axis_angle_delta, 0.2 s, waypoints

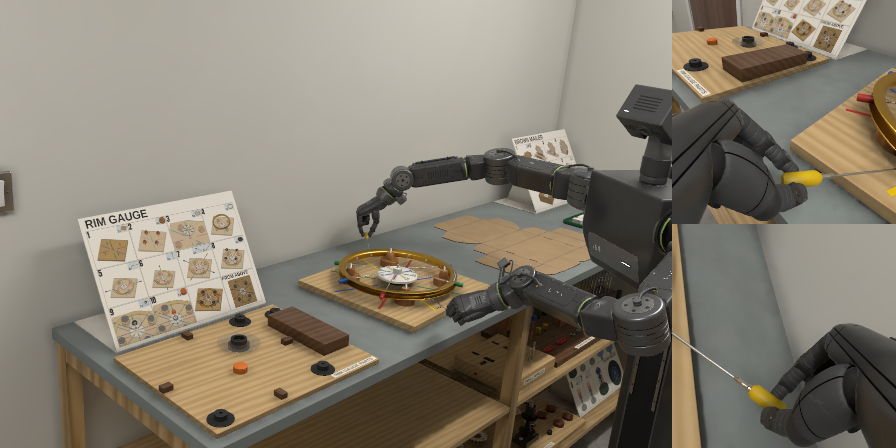R 541 -611 67, 0 0 -100, 98 -19 0, 2, tips 13 28 104, 14 48 105, 6 38 53, -9 36 47, -17 33 44. L 509 -40 64, 9 -69 -72, -99 -11 -2, 2, tips 13 -28 104, 14 -48 106, 6 -37 53, -8 -36 47, -17 -34 44. Base. Camera 1254 1403 787, -28 -91 -31, -96 27 7

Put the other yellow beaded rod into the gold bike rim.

right position: 0.0 0.0 0.3; gripper: 0.0; thumb: 0.1 1.1 -0.3; index: 0.2 -1.1 -0.5; middle: 0.0 -0.1 0.1; ring: 0.0 0.0 0.0; little: 0.1 0.0 0.0
left position: 0.1 0.0 0.3; gripper: 0.0; thumb: 0.2 -1.2 -0.4; index: 0.1 1.2 -0.5; ring: 0.0 0.1 -0.1; little: 0.0 -0.1 0.0
base: 0.0 0.0 0.0
